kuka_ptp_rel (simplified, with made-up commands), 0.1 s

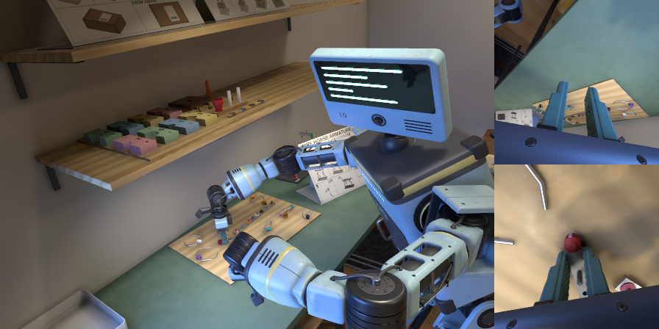R joints 100 34 -97 46 -87 72 6, 628 -381 21, 0 1 -100, 10 -100 -1, 17. L joints 120 43 -99 95 122 -67 125, 504 126 228, -12 -52 -84, 98 -18 -3, 22. Torso joints 439. Base. Camera 499 924 916, 0 -92 -40, -99 6 -12

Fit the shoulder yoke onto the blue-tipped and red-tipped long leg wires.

R: PTP_REL {A1 1.32, A2 0.85, A3 0.05, A4 1.81, A5 -0.13, A6 1.19, A7 0.93}
R: GRIP(0.0)
L: PTP_REL {A1 0.02, A2 0.05, A3 0.00, A4 0.08, A5 -0.01, A6 0.02, A7 0.02}
